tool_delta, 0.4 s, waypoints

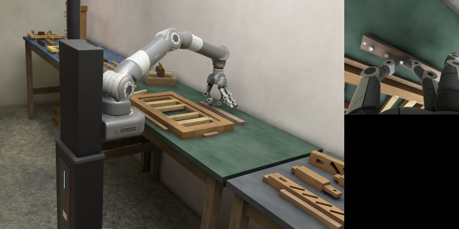R 299 633 1996, 1 100 -1, 85 -2 -53, 9, tips 0 -18 176, 30 118 163, 0 15 178, -30 122 160. Base. Camera 1584, 3 34 94, 100 -9 0

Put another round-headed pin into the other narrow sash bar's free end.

R500500494500500500491t500502499i500502497m500497499r500499501
